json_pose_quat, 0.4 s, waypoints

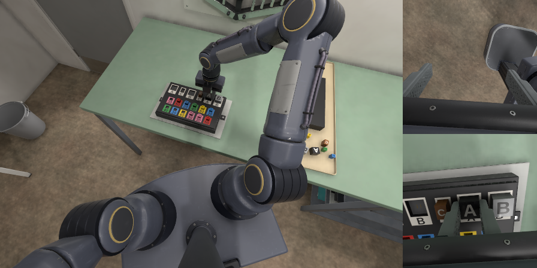R 492 -174 67, 1 0 -100, -56 -83 0, 27. L 172 461 356, 0 0 -100, 10 -99 0, 110. Base. Head -15 66. Camera 30 -15 744, 39 -10 -91, -26 -97 0
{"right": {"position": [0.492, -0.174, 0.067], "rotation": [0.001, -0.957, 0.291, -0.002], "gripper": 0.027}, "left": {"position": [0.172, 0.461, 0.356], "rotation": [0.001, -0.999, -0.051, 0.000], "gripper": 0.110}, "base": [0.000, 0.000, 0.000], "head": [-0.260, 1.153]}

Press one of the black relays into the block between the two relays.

{"right": {"position": [0.490, -0.174, 0.070], "rotation": [0.001, -0.958, 0.286, -0.002], "gripper": 0.042}, "left": {"position": [0.171, 0.461, 0.356]}}
